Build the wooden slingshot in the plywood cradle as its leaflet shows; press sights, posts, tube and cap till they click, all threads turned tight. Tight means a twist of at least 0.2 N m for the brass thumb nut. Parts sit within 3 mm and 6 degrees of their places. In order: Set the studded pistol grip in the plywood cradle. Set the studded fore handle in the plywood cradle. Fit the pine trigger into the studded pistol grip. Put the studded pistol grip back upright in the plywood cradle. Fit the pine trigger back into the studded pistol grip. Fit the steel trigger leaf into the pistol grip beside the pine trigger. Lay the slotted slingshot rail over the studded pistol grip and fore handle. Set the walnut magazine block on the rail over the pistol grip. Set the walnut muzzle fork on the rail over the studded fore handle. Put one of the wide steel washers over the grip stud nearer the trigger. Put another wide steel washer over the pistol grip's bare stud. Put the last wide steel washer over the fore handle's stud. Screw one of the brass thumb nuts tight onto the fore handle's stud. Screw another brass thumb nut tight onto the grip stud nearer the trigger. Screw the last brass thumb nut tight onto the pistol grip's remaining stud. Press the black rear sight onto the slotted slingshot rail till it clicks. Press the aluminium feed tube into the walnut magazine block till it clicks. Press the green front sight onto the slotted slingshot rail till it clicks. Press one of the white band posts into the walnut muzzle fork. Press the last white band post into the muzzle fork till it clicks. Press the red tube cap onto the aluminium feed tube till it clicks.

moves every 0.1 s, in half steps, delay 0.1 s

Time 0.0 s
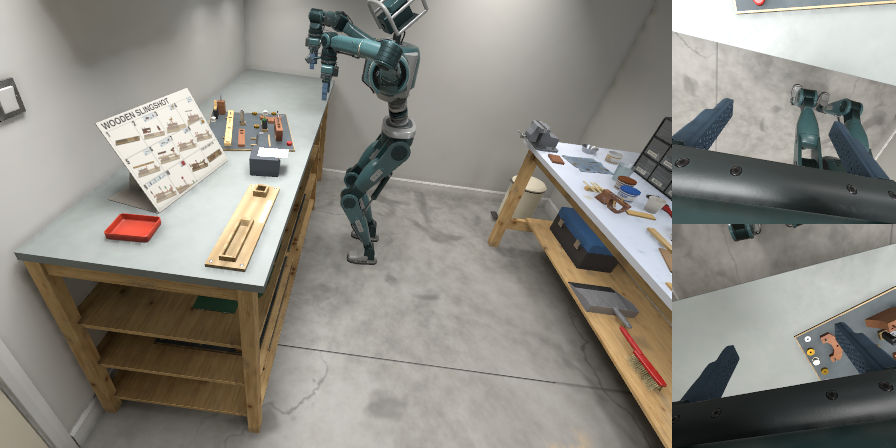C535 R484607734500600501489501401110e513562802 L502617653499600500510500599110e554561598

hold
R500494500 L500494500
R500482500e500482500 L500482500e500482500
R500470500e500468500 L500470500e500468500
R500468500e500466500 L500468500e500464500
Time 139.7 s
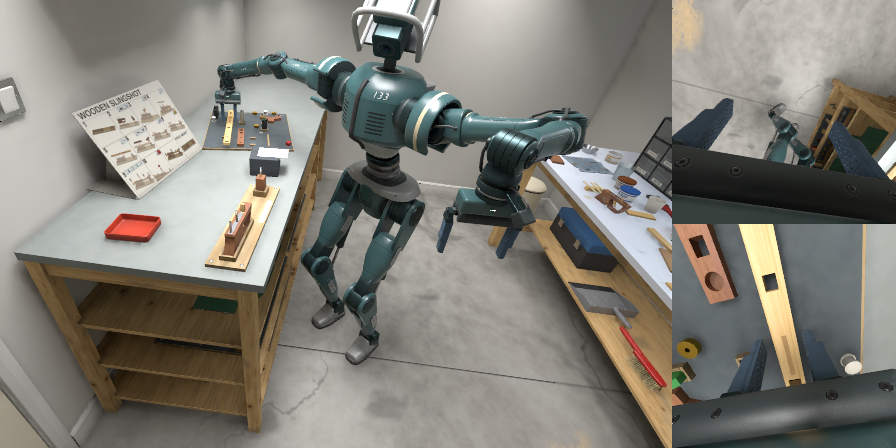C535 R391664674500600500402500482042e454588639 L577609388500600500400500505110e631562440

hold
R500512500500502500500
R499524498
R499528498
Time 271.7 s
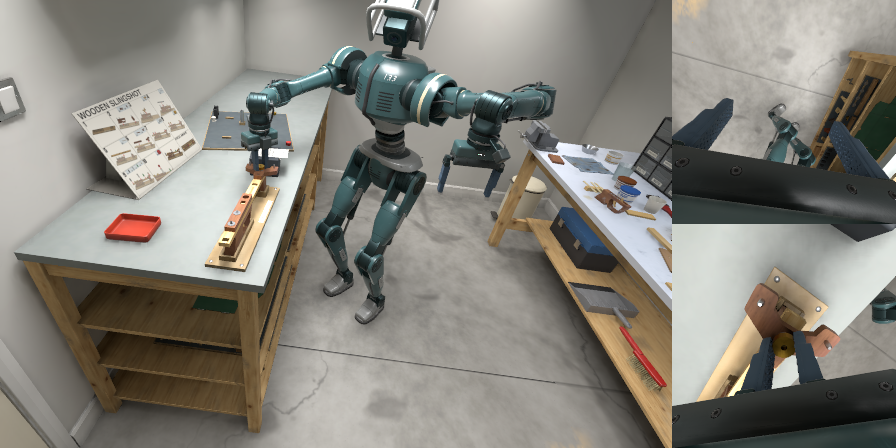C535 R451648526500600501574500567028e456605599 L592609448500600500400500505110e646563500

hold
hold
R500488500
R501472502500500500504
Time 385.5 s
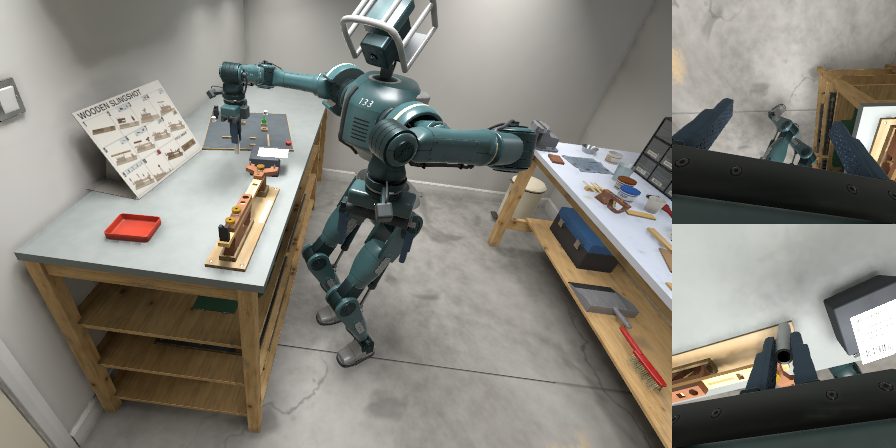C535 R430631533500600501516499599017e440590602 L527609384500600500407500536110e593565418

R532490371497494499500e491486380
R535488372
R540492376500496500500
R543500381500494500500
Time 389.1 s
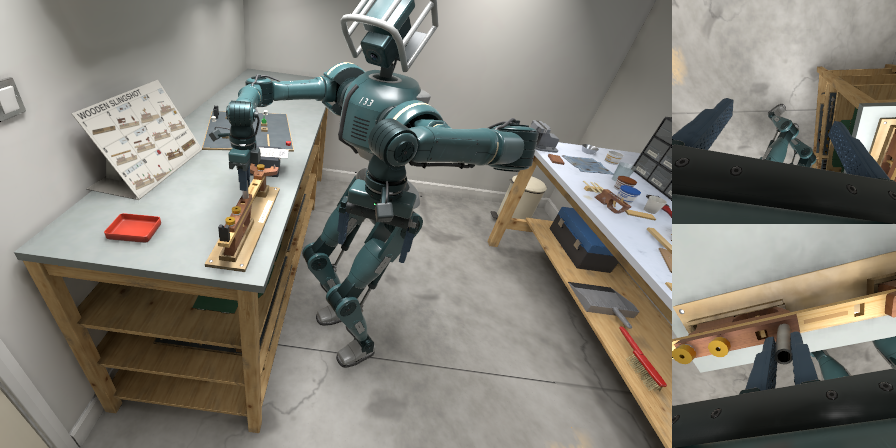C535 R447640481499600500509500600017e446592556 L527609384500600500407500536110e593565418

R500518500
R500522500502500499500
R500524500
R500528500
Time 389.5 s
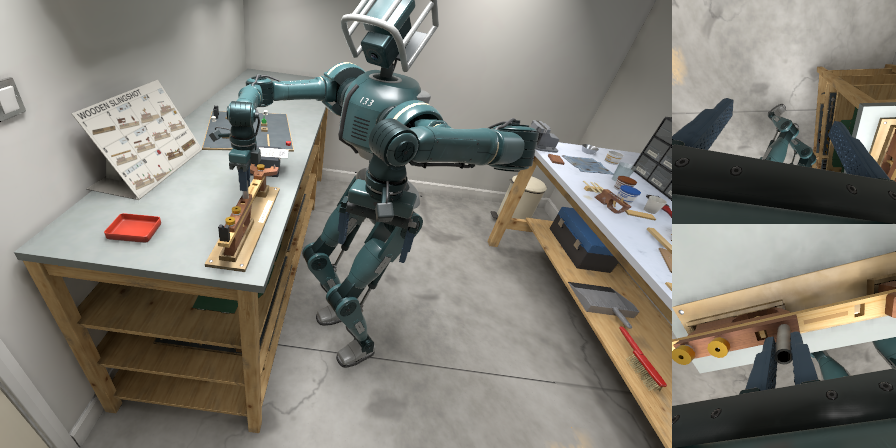C535 R447641481499600500509500600017e447592556 L527609385500600500407500536110e593565418

R499502498
hold
hold
R500500500
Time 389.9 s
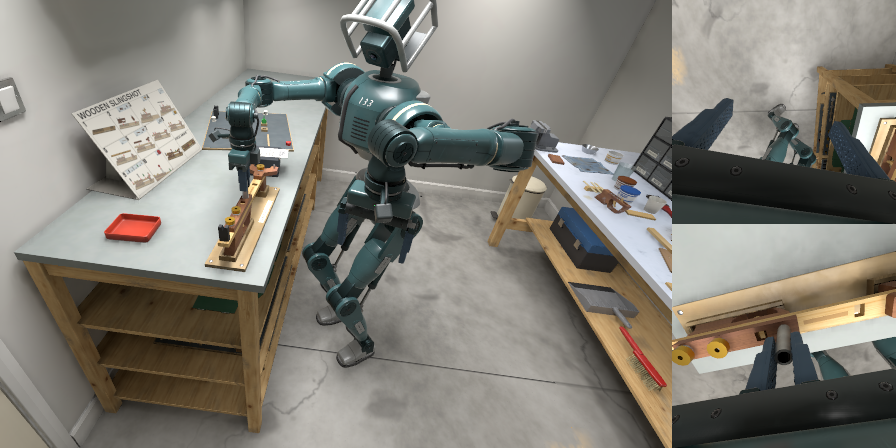C535 R447641481500600501509499600017e447592556 L527609384500600500407500536110e593565418

hold
hold
R500500500500500500511
hold
hold
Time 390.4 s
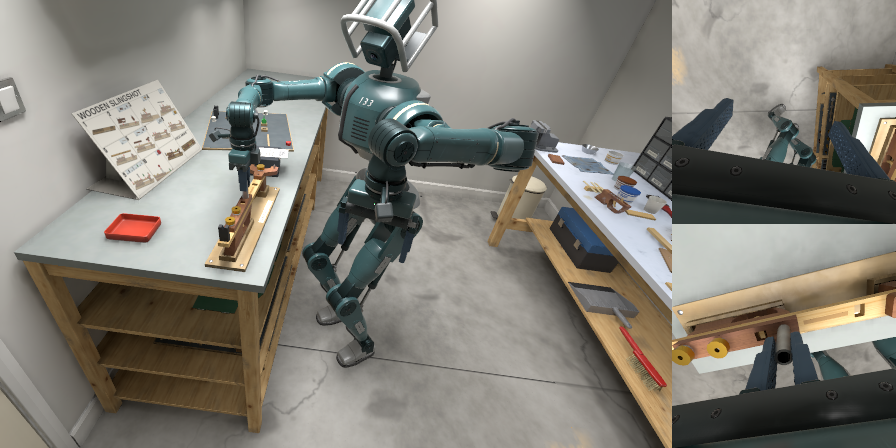C535 R447641481499600501509499600023e446592556 L527609384500600500407500535110e593565418

hold
R500494500
R500480500
R501462502
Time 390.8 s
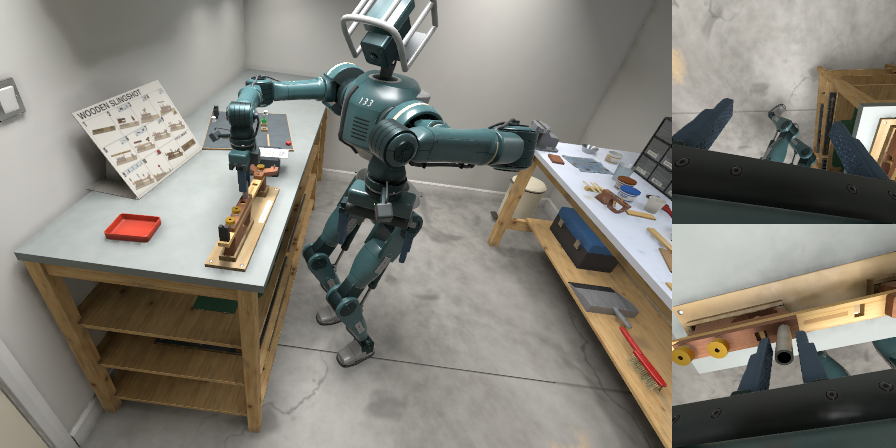C535 R447640481500600501509499600028e446591556 L527609384500600500407500536110e593565418

R503444510
R505440525500498500497
R507460551500498500497
R514488582500496500500
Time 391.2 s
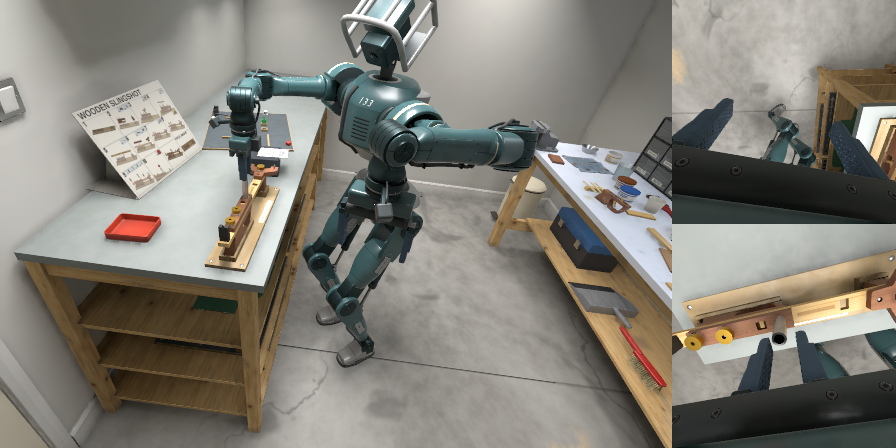C535 R448629485499600500509500600025e445586561 L527609384500600500407500536110e593565418

R516506609
R521516625500496500500
R524520633502494499500
R525520634
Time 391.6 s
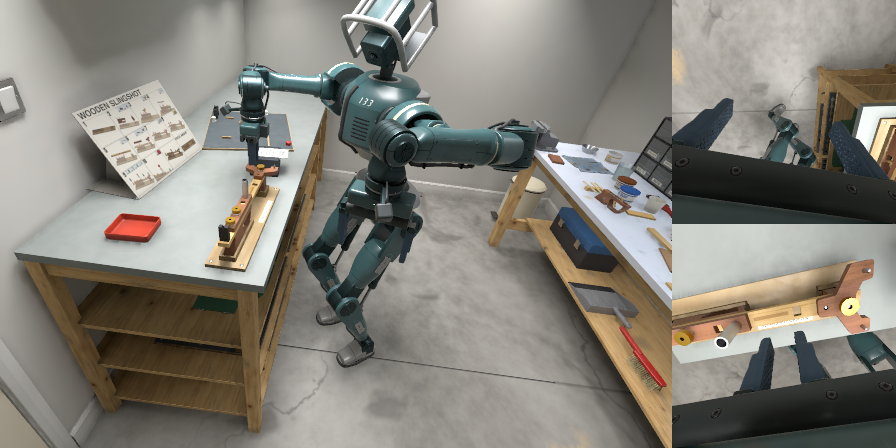C535 R451630508499600500506500600025e439589585 L527609384500600500407500536110e593565418

R520520635502496499500
R511520635502494499500
R491520633
R473520630501496497500
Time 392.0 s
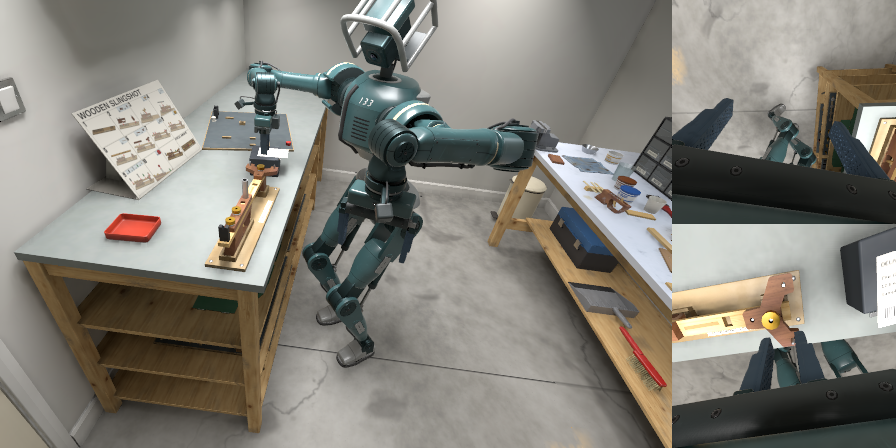C535 R454634536499600500502500600025e443593613 L527609384500600500407500536110e593565418

R460520629502494499500
R463520629502494499500
R479520632502496499500
R496518633500496500500
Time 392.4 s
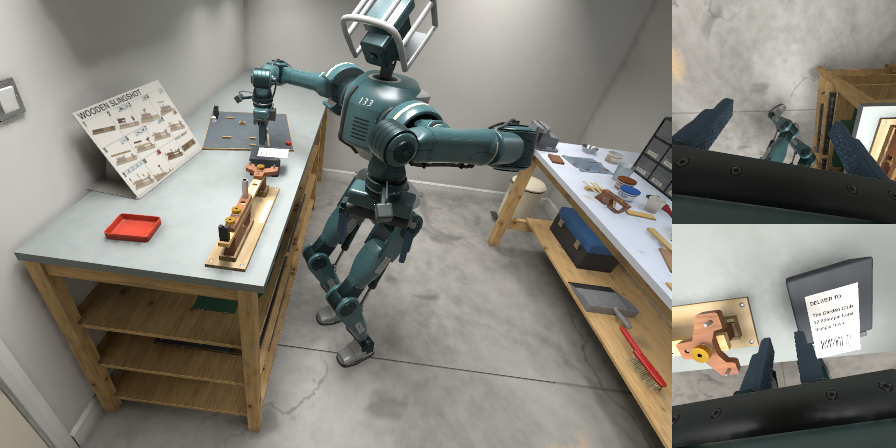C535 R447638564500600500499500600025e459594641 L527609384500600500407500536110e593565418

R506518634501494502500
R510518634
R513518634502496499500
R517518634500494500500e642476555
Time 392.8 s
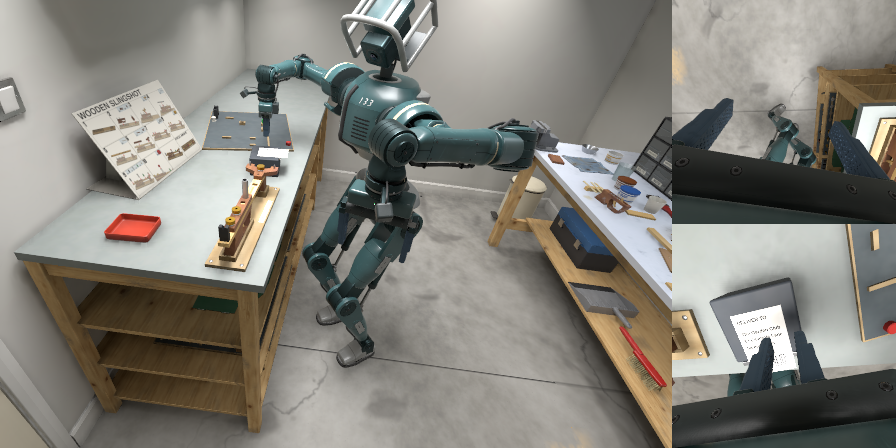C535 R448642592500600500495500600025e487589661 L527609384500600500407500535110e593565418

R522518634500494500500
R516518632500496500500
R497518632502496499500
R479518632503494501500
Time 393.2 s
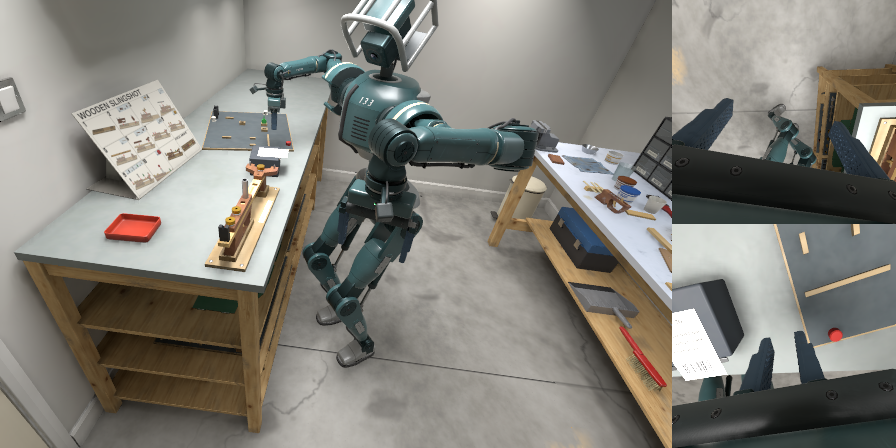C535 R452646621500600499492501600025e513584667 L527609384500600500407500535110e593565418

R463518629501494502500e528498500
R455518627e507504500
R452516627500496500500e484508500
R451516625500494500500e472508500
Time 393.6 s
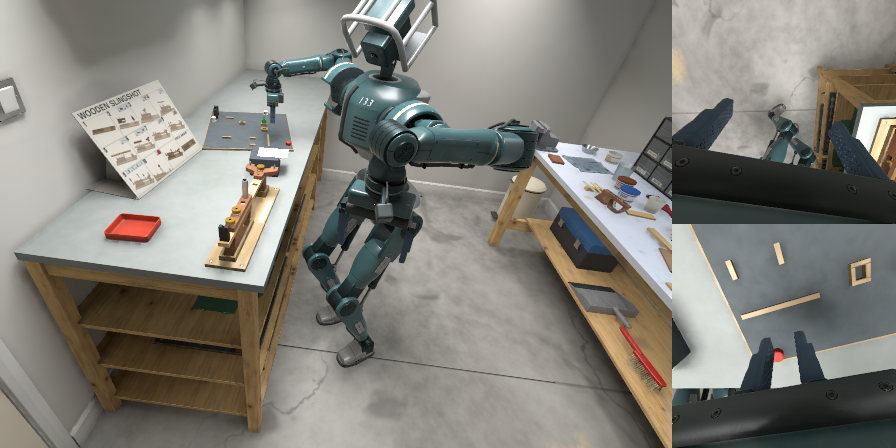C535 R444650648500600500489501599025e516585667 L527609384500600500407500535110e593565418

R451518625501494502500e462506499
R455520623503494501500e457512498
R458516613503494501500
R463512594
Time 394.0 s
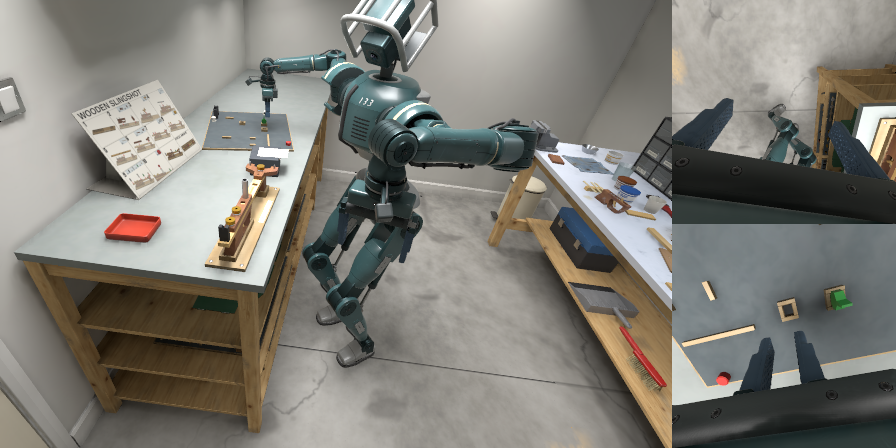C535 R435654675501600500485500599025e507587666 L527609384500600500407500536110e593565418

R474510565501498502500
R481506539501498502500
R489502516
hold
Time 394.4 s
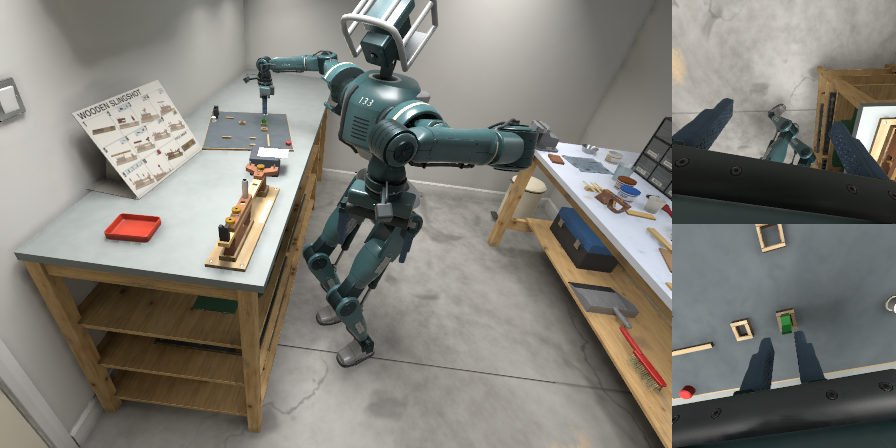C535 R430655688500600500483500599025e501588665 L527609384500600500407500536110e593565418

hold
R499500498
hold
R500504500
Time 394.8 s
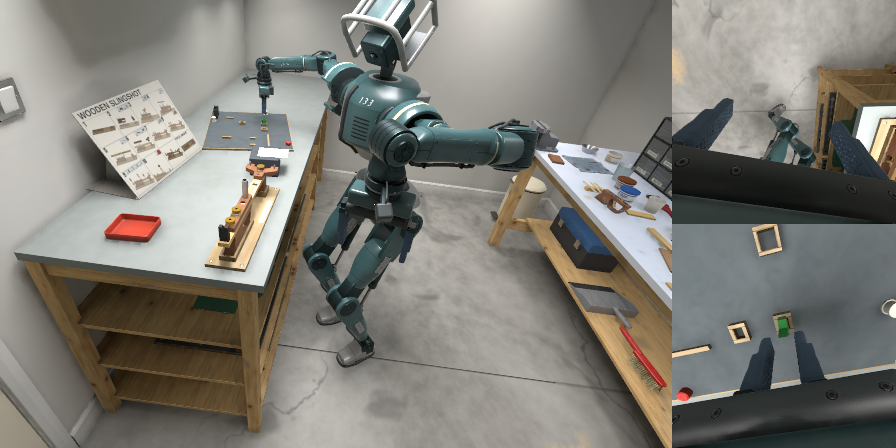C535 R430655688500600500483500599025e501588665 L527609384500600500407500536110e593565418

R500514500
R500524500
R499530498
R499532498
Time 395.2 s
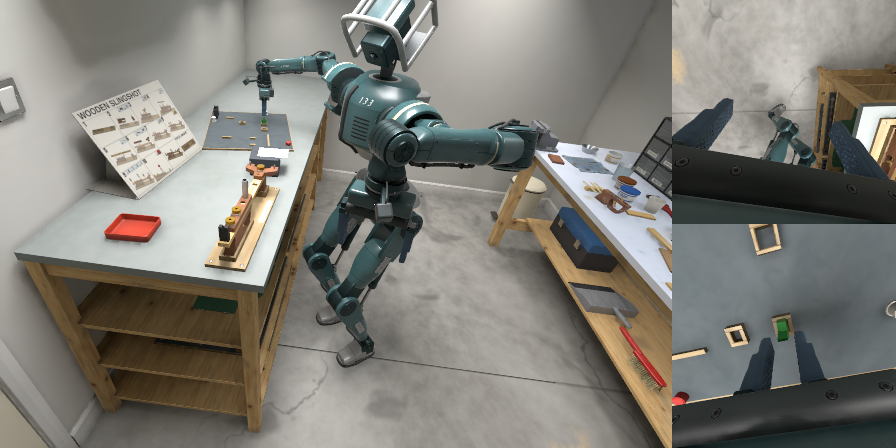C535 R430660688500600500483500599025e500588665 L527609384500600500407500536110e593565418

R499534498
R500534500
R500530500
R501522502
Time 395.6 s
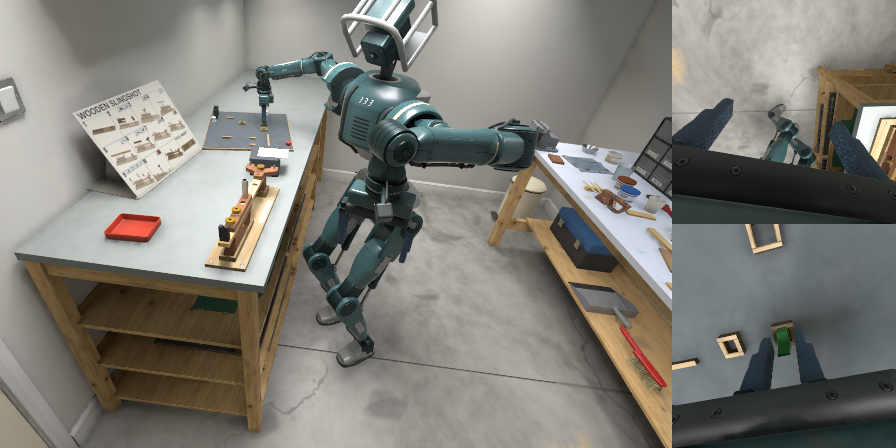C535 R430667688500600500483500599025e498588665 L527609384500600500407500536110e593565418

R500512500
hold
hold
R500498500500500500475
